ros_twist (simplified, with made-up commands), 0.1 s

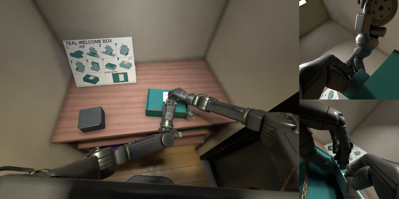R 574 -92 905, 34 52 -78, 42 66 62, 0, tips 11 41 102, 19 40 104, 3 44 106, -11 39 103, -23 40 92. L 519 -94 923, 91 -5 -41, -40 14 -91, 2, tips 14 -32 104, 17 -47 105, 3 -46 104, -10 -43 101, -23 -44 92. Base. Head 3 54. Camera 127 2 1507, 58 3 -81, 5 -100 0

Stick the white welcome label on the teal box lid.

right_twist: {linear: {x: 0.000, y: 0.000, z: 0.000}, angular: {x: 0.00, y: 0.00, z: 0.00}}
right_gripper: {position: 0.000}
right_thumb: {thumb_x: -0.010, thumb_y: -0.034, thumb_z: 0.012}
right_index: {index_x: 0.001, index_y: 0.012, index_z: 0.012}
right_middle: {middle_x: 0.000, middle_y: 0.000, middle_z: 0.000}
right_ring: {ring_x: 0.000, ring_y: 0.000, ring_z: 0.000}
right_little: {little_x: 0.000, little_y: 0.000, little_z: 0.000}
left_twist: {linear: {x: -0.031, y: 0.008, z: 0.002}, angular: {x: 0.00, y: 0.00, z: 0.00}}
left_gripper: {position: 0.016}
left_thumb: {thumb_x: 0.001, thumb_y: 0.042, thumb_z: 0.001}
left_index: {index_x: -0.004, index_y: -0.029, index_z: 0.001}
left_middle: {middle_x: 0.000, middle_y: -0.031, middle_z: 0.000}
left_ring: {ring_x: 0.000, ring_y: -0.036, ring_z: 0.009}
left_little: {little_x: 0.000, little_y: -0.070, little_z: 0.000}
cmd_vel: {linear: {x: 0.000, y: 0.000}, angular: {z: 0.00}}
head: {pan: 0.00, tilt: 0.00}
